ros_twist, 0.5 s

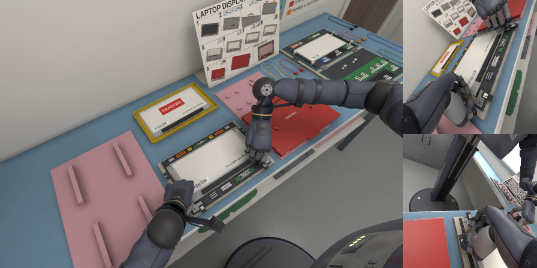R 411 -151 1, -4 6 -100, -73 68 7, 5, tips 17 33 106, 18 62 108, 6 43 74, -10 41 65, -22 40 58. L 421 125 0, 4 -4 -100, -77 63 -5, 5, tips 18 -33 106, 18 -61 108, 6 -44 74, -10 -40 66, -22 -39 59. Base. Camera 216 185 634, 50 -30 -82, -57 -82 -5

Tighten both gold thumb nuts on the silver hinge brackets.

right_twist: {linear: {x: 0.000, y: 0.000, z: -0.002}, angular: {x: -0.01, y: 0.00, z: 0.47}}
right_gripper: {position: 0.005}
right_thumb: {thumb_x: 0.000, thumb_y: 0.000, thumb_z: 0.000}
right_index: {index_x: 0.000, index_y: 0.000, index_z: 0.000}
right_middle: {middle_x: 0.000, middle_y: 0.000, middle_z: 0.000}
right_ring: {ring_x: 0.000, ring_y: -0.002, ring_z: 0.002}
right_little: {little_x: 0.002, little_y: -0.001, little_z: 0.002}
left_twist: {linear: {x: 0.000, y: 0.003, z: 0.000}, angular: {x: -0.01, y: -0.02, z: 0.48}}
left_gripper: {position: 0.005}
left_thumb: {thumb_x: 0.000, thumb_y: 0.000, thumb_z: 0.000}
left_index: {index_x: 0.000, index_y: 0.000, index_z: 0.000}
left_middle: {middle_x: 0.000, middle_y: 0.000, middle_z: 0.000}
left_ring: {ring_x: 0.000, ring_y: 0.000, ring_z: 0.000}
left_little: {little_x: 0.000, little_y: 0.000, little_z: 0.000}
cmd_vel: {linear: {x: 0.000, y: 0.000}, angular: {z: 0.000}}
